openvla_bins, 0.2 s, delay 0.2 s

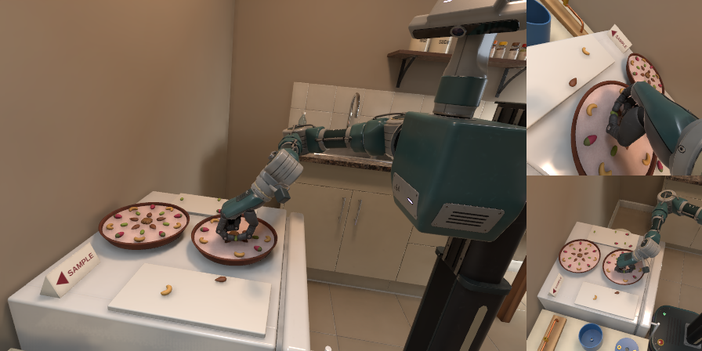R -72 165 677, -10 94 34, -99 -5 -14, 0, tips 18 35 106, 19 55 108, 7 44 66, -10 41 60, -22 40 54. Base. Camera 432, 9 -94 -33

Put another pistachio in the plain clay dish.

128 130 129 128 128 128 1 128 128 128 128 128 128 128 128 128 128 128 128 128 128 128 128 128 128
